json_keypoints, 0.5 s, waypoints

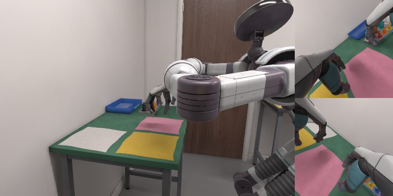R 611 -130 121, 0 1 -100, 98 18 0, 53, tips 21 22 153, 30 94 154, 6 95 155. L 624 74 118, 1 0 -100, -98 17 -1, 53, tips 21 -21 153, 30 -95 154, 5 -95 154. Base. Camera 428 1098 413, 24 -95 -21, -97 -25 0
{"right": {"points": [611.3, -130.3, 240.8, 575.3, -136.1, 120.9, 646.7, -123.3, 120.7], "thumb": [20.9, 21.6, 153.1], "index": [29.7, 94.4, 154.4], "middle": [5.7, 94.7, 154.6]}, "left": {"points": [622.9, 74.5, 237.8, 587.4, 80.4, 117.6, 659.7, 67.6, 118.0], "thumb": [20.9, -21.2, 153.4], "index": [29.7, -94.8, 154.4], "middle": [5.4, -95.1, 154.3]}, "base": [0.0, 0.0, 0.000]}

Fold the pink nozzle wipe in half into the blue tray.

{"right": {"points": [611.6, -126.3, 143.3, 575.1, -132.0, 23.5, 646.3, -119.2, 23.0], "thumb": [21.0, 21.8, 153.1], "index": [29.7, 94.0, 154.4], "middle": [5.7, 94.2, 154.6]}, "left": {"points": [619.9, 76.9, 141.2, 584.6, 82.9, 20.9, 657.2, 70.7, 21.5], "thumb": [21.1, -20.9, 153.4], "middle": [5.5, -95.2, 154.3]}, "base": [-0.2, 0.0, 0.000]}
